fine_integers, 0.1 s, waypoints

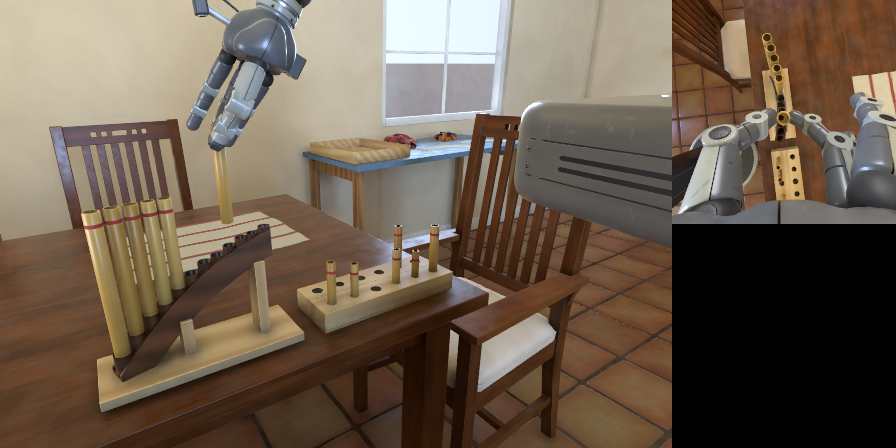R 470 402 344, -3 52 -86, 100 5 0, 12, tips 0 -20 175, 30 95 176, 0 15 178, -30 99 175. Camera -145 426 402, 90 -28 -32, -31 -95 -3
47000,40207,34436,-18563,-19583,-5178,1186,0,-2030,17514,3034,9500,17611,0,1486,17763,-3034,9868,17504

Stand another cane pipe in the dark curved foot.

46103,45355,30947,-18518,-19565,-5267,33,0,-740,17006,3034,9458,17630,0,-581,16826,-3034,9879,17507
